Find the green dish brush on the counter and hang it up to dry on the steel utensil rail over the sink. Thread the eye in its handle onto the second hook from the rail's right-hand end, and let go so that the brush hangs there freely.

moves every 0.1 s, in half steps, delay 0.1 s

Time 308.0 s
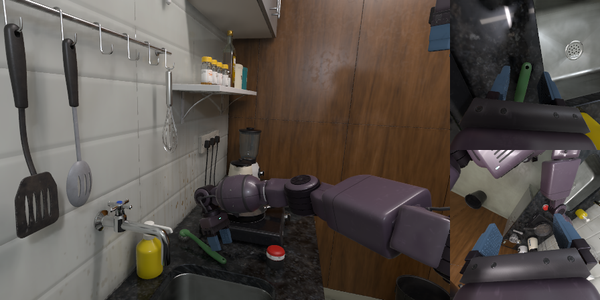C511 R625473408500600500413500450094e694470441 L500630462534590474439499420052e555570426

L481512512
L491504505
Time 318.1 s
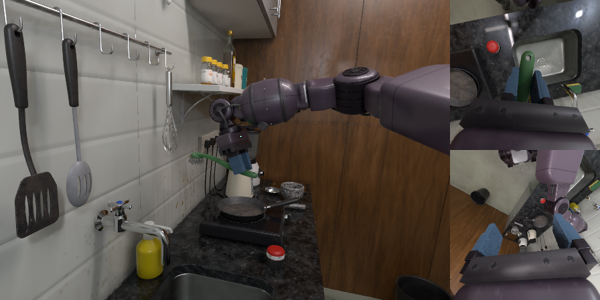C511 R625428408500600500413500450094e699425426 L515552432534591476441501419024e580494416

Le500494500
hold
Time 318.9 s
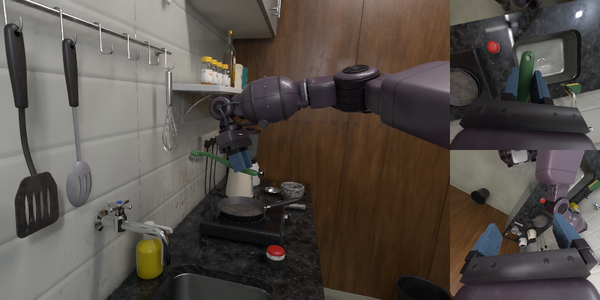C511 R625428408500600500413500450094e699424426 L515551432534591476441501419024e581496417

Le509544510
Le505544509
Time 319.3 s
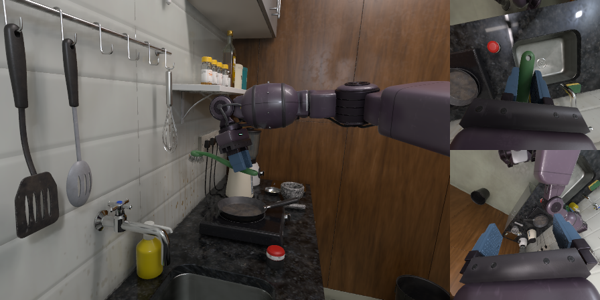C511 R625428408500600500413500450094e699425426 L516551433534591476441501419024e583505418

Le506544503
L499498499e499540501
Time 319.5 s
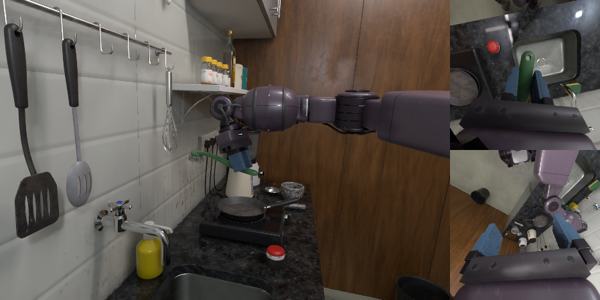C511 R625428408500600500413500450094e699424426 L516551433534591476441501419024e583509419

L498486491500502500500
L494464481500504500500
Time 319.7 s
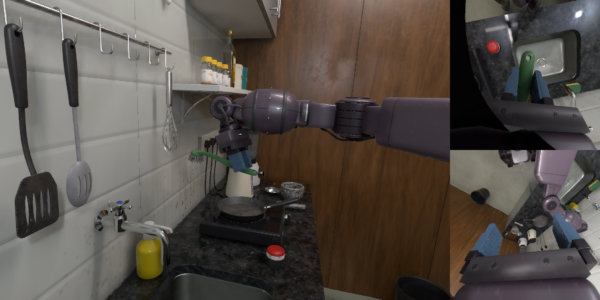C511 R625428408500600500413500450094e699425426 L515550432534591475441501419024e583512419

L490440471500512500500e499456499
L488424465500524500500e500446497
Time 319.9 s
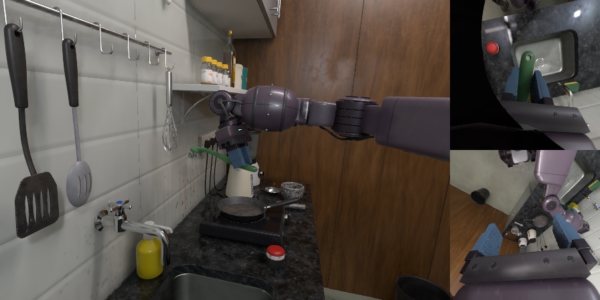C511 R625428408500600500413500450094e699425426 L514544429534591474438501422024e583508419

L487422468499532501500e506454497
L487432474499536501500e501468499
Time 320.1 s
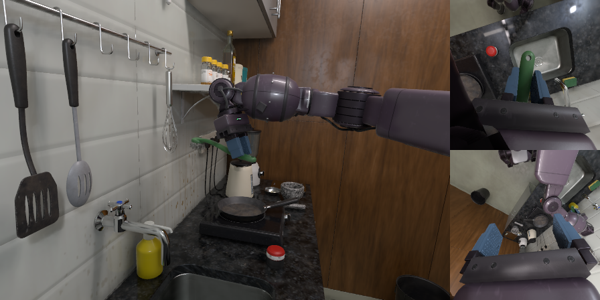C511 R625428408500600500413500450094e699425426 L513536425530591471429501429024e583503418

L486440478500538500500e503472497
L485444481500538500500e503474497
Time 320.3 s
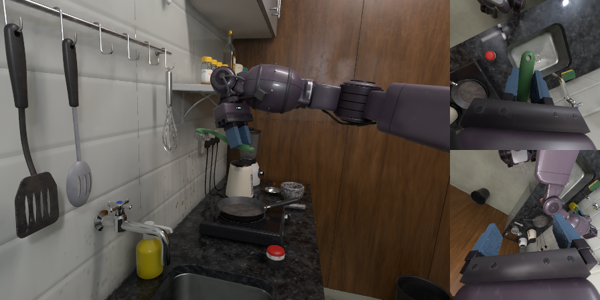C511 R625428408500600500413500450094e699425426 L512530423526591467420501440024e583500418

L485446484500536500500e504474496
L485448486500536500500
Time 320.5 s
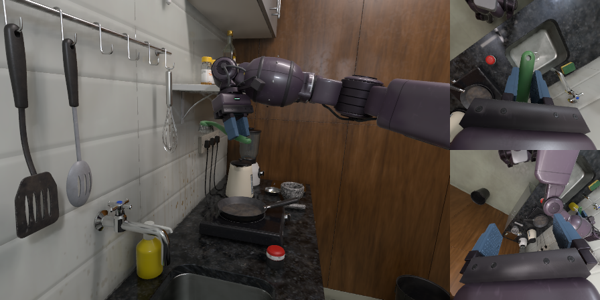C511 R625428408500600500413500450094e699425426 L510524421521591463413501451024e584497418

L484450488499536501500
L482454489497538500500
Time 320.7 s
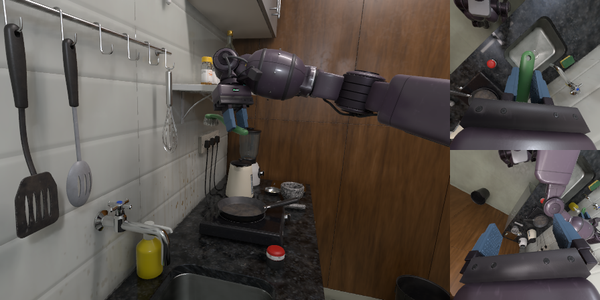C511 R625428408500600500413500450094e699425426 L509519420516591461407500463024e584495417

L482456492497538500500
L482458492496536498500
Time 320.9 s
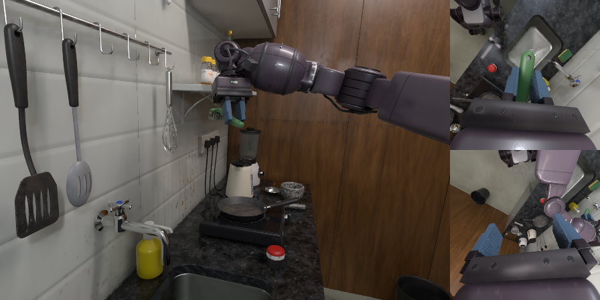C511 R625428408500600500413500450094e699425426 L507514419511590458403501477024e583493417

L482460495494536500500
L480462496493536501500
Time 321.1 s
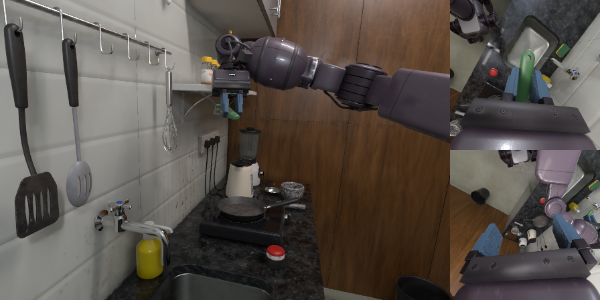C511 R625428408500600500413500450094e699425426 L505510418505589455401501490024e583491416

L479464497492536500500
L477466499490536501500e499482496
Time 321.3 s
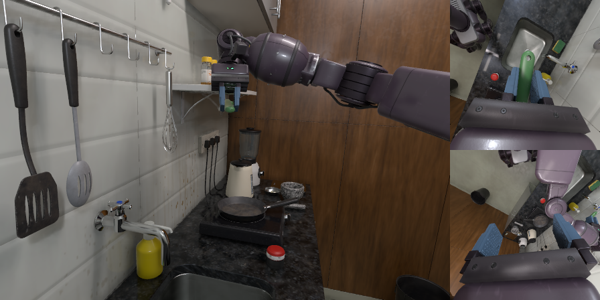C511 R625428408500600500413500450094e699425426 L503506418499588452400501503024e583490416

L477468502490534501500
L477470502490534501500
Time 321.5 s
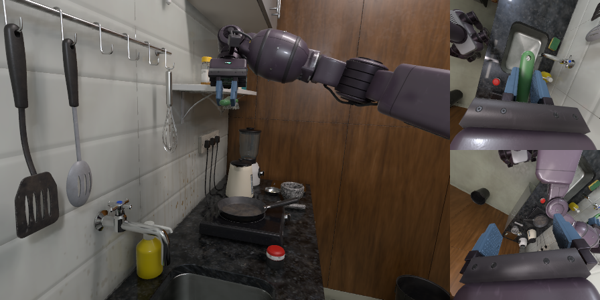C511 R625428408500600500413500450094e699424426 L500502418492586449401501516024e583488415

L476472503490536504500
L476472506490536504500
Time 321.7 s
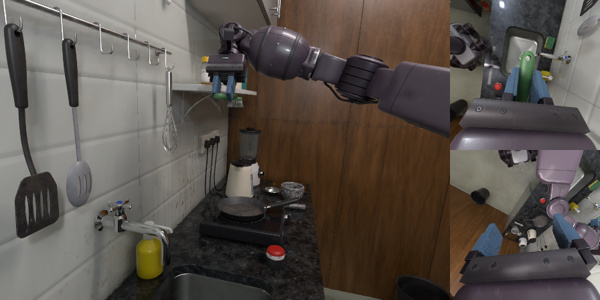C511 R625428408500600500413500450094e699424426 L497499418485584447404501529024e583488415

L477470507490536504500
L476472506491536505500
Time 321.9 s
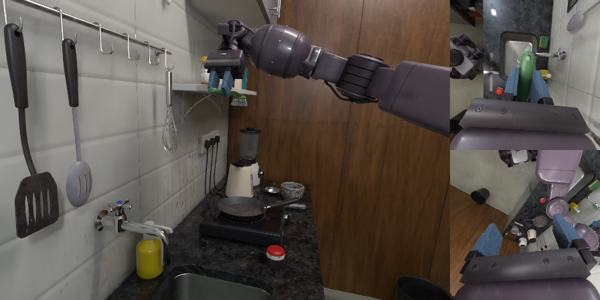C511 R625428408500600500413500450094e699424426 L495496419477581446409501541024e583487415

L474474507493536507500
L473474508493534507500e507488499
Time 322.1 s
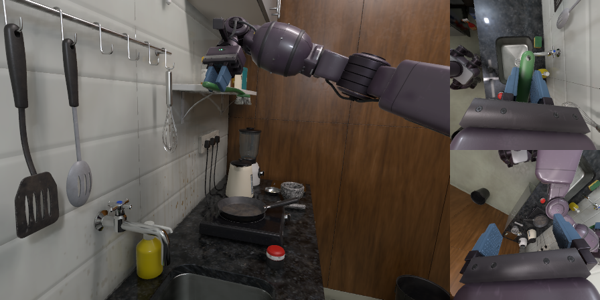C511 R625428408500600500413500450094e699424426 L492494420468579448415501553024e584487415

L470472511491534508500e506486497
L470474511491536508500e501492501
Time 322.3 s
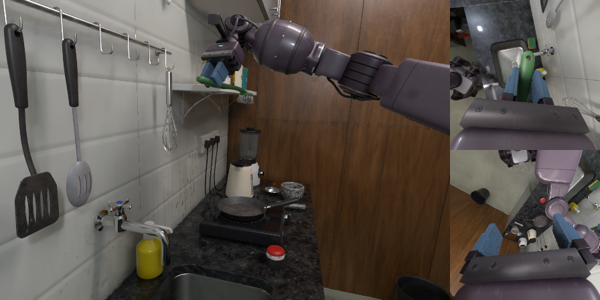C511 R625428408500600500413500450094e699425426 L489491421460576449422500563024e584485415

L470474511493536507500e500506503
L470474514494536508500
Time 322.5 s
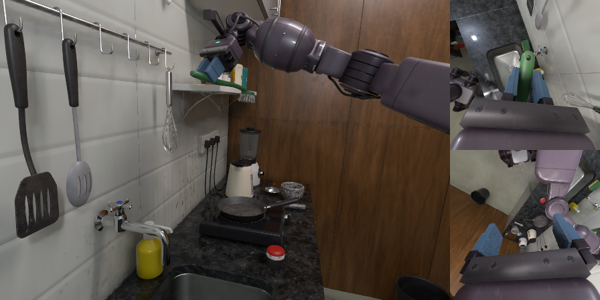C511 R625428408500600500413500450094e699424426 L486488422451574453431501573024e584485415

L468474515494536508500
L467474517494536508500e496500498
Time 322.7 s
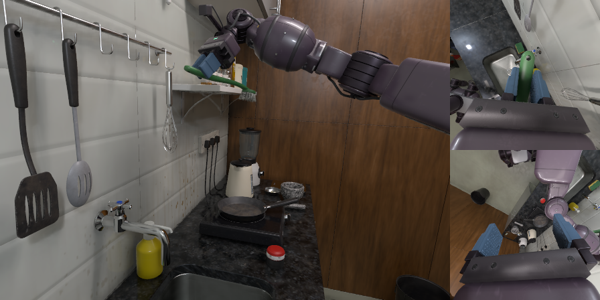C511 R625428408500600500413500450094e699424426 L482485424443571458441501581024e584485415

L467472517495536510500e493494498
L465474518495536510500
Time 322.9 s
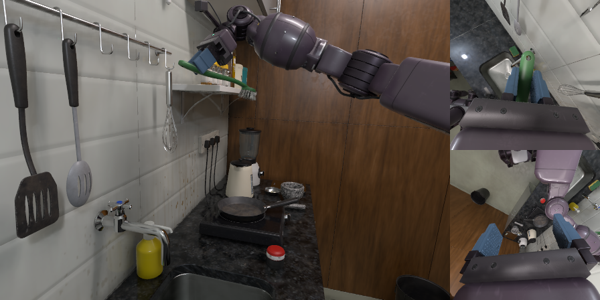C511 R625428408500600500413500450094e699425426 L479482425436568465452501588024e584485415

L465470521497536508500
L462468524498536507500
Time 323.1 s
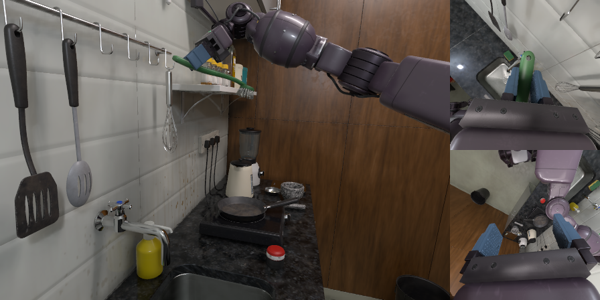C511 R625428408500600500413500450094e699425426 L475480427430566472464501593024e583483414

L462466526500530506500
L460468528500524503500
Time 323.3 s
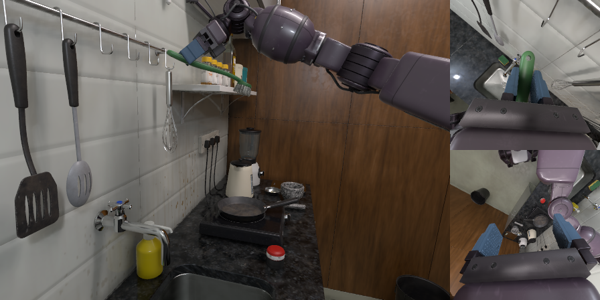C511 R625428408500600500413500450094e699425426 L471476430426564481475501597024e580481412

L467472527501516501500
L475480520501508501500
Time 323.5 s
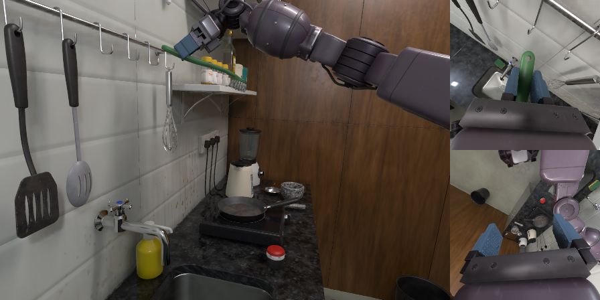C511 R625428408500600500413500450094e699425426 L467473433424564485482501598024e576478409

L487488512
L495494507
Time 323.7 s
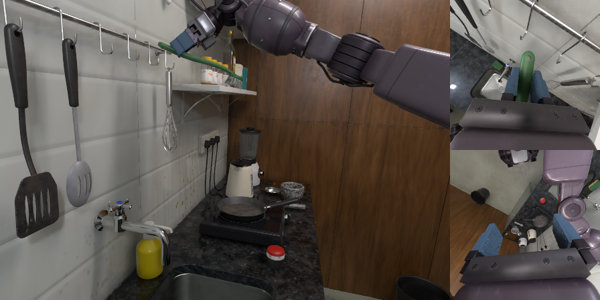C511 R625428408500600500413500450094e699425426 L465471434424563486483501598024e573478408

hold
hold
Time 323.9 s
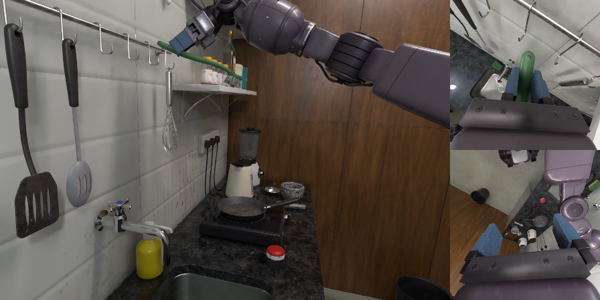C511 R625428408500600500413500450094e699425426 L465471435424563486483500598024e572478407

hold
L495498510500508497500
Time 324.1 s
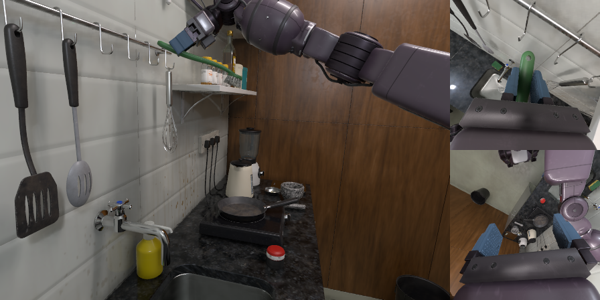C511 R625428408500600500413500450094e699425426 L465471435424563486483500598024e572478407

L492498521500516494500
L489498526500522492500
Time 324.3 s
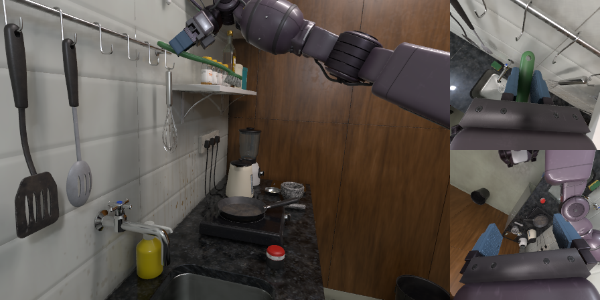C511 R625428408500600500413500450094e699425426 L465471437424564490488501599024e571477406

L487498530499526490500
L487500530499530490500
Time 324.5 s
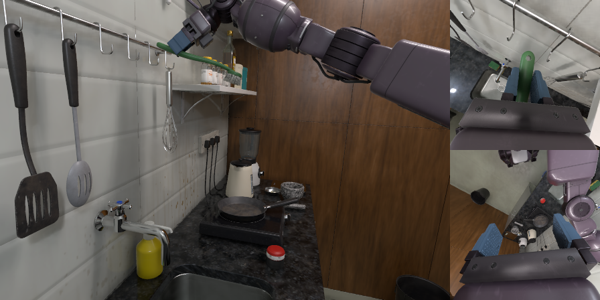C511 R625428408500600500413500450094e699425426 L463471440426567497497502600024e567475403

L489502529501530489500
L489504529502530490500
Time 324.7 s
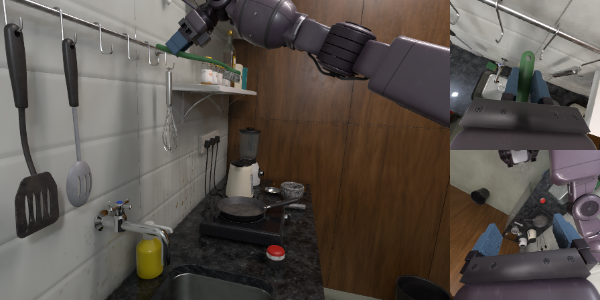C511 R625428408500600500413500450094e699425426 L462471443429570505508502600024e563474400

L489506523502528490500
L491506517500522492500
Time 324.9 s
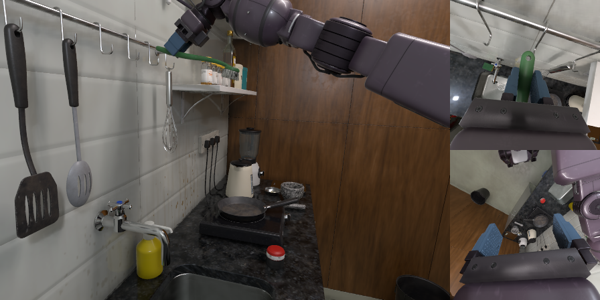C511 R625428408500600500413500450094e699425426 L461472446432572512518501598024e558473396

L494504511500516494500
L497502506500510497500
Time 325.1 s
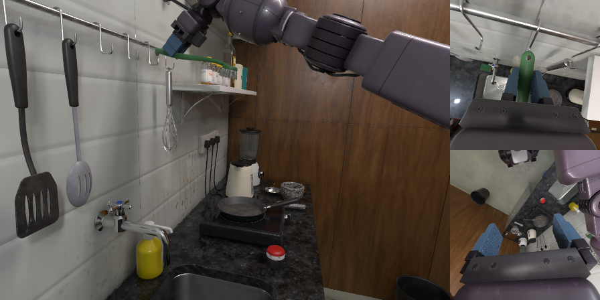C511 R625428408500600500413500450094e699425426 L460472447434574516524501597024e554473392

L500502503
hold
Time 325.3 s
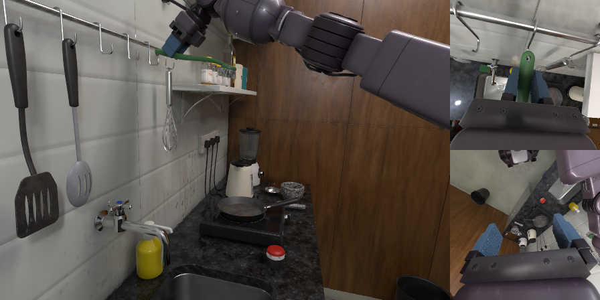C511 R625428408500600500413500450094e699425426 L460472447435574518526500596024e553473391

hold
L500500500
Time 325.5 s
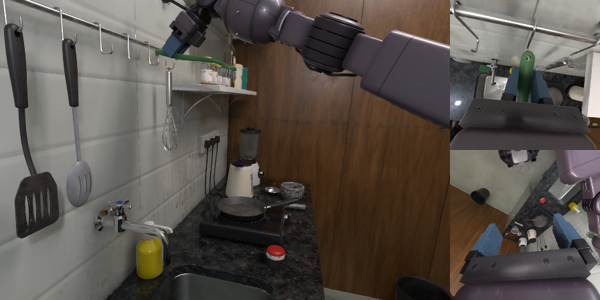C511 R625428408500600500413500450094e699425426 L460473448435574518526500596024e553473391

hold
hold
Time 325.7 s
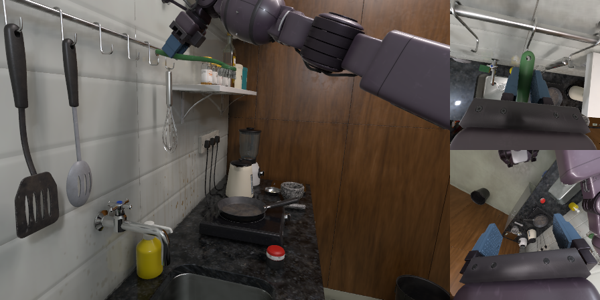C511 R625428408500600500413500450094e699425426 L460473448435574518526500597024e553473391

hold
L500504500
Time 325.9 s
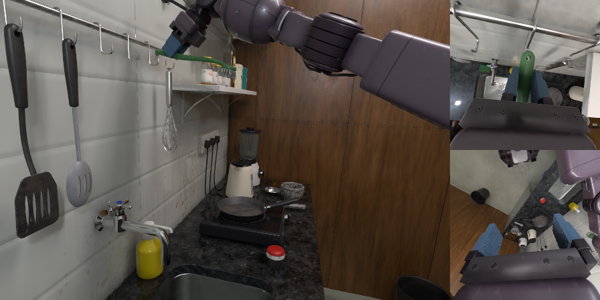C511 R625428408500600500413500450094e699425426 L460473448435574518526500597024e553473391

L499508499
L500510500
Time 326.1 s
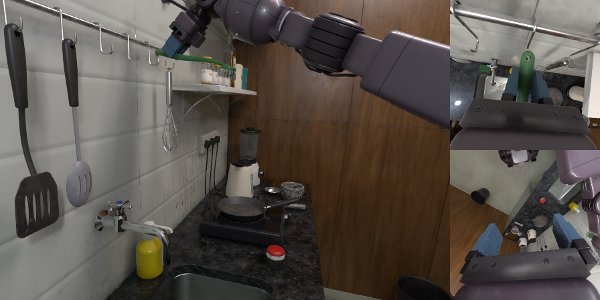C511 R625428408500600500413500450094e699425426 L460473448435574518526500596024e554473392

L500510500
L500510500
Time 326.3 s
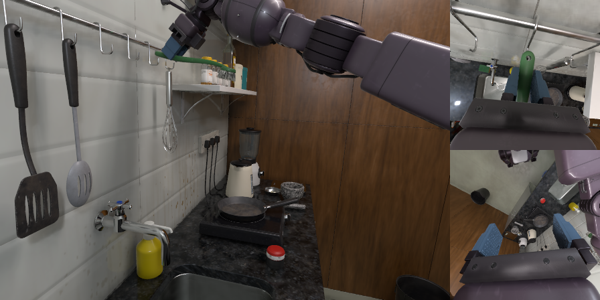C511 R625428408500600500413500450094e699425426 L460474448435574518526500596024e555474393

L500510500
L497510500
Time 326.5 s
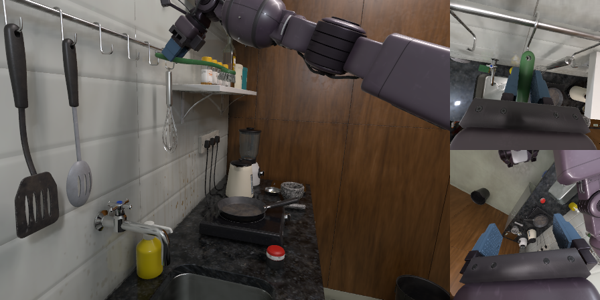C511 R625428408500600500413500450094e699425426 L459475448435574518526500597024e556474395

L499512501
L500512500
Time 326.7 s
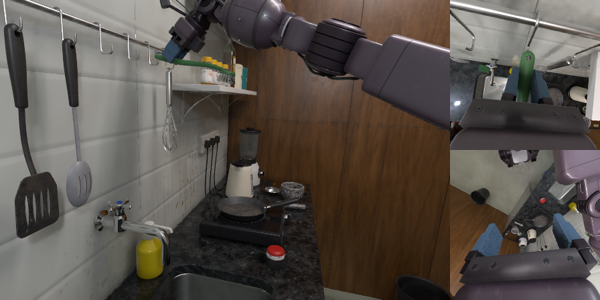C511 R625428408500600500413500450094e699425426 L459477448435574518526500597024e556475395

L500510500
L500508500
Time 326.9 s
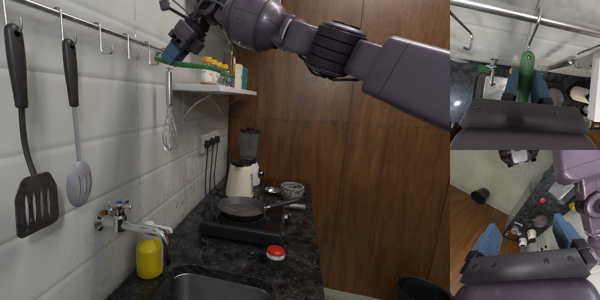C511 R625428408500600500413500450094e699425426 L459478448435574518526500596024e558475396

L499508499
L500506500e506496503
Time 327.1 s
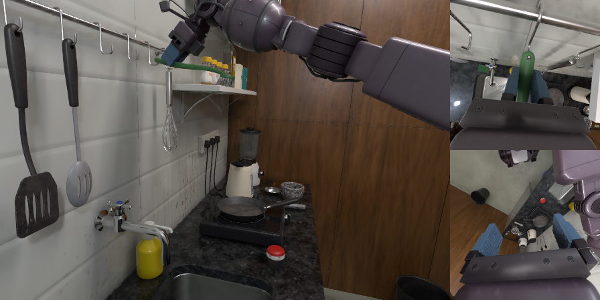C511 R625428408500600500413500450094e699425426 L459479448435574518526500596024e558476397

L500504500e506496500
L503504500e507498505
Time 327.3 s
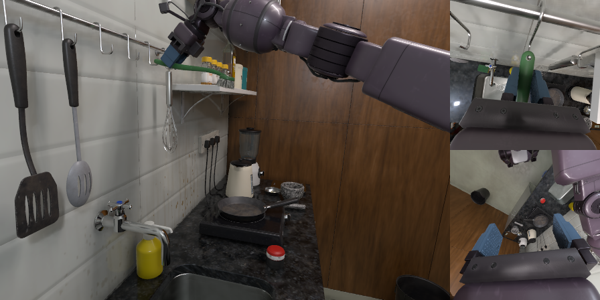C511 R625428408500600500413500450094e699424426 L459479448435574518526500596024e559475397

L501506499
L500500500
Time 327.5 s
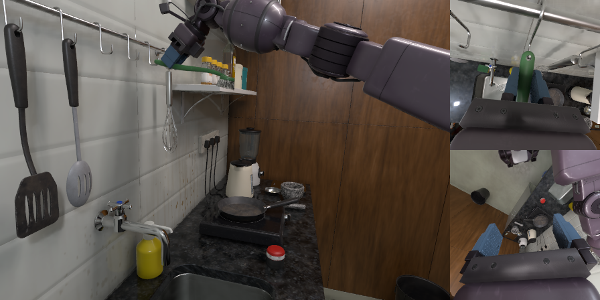C511 R625428408500600500413500450094e699424426 L459480448434573518526500596024e559475398

hold
hold
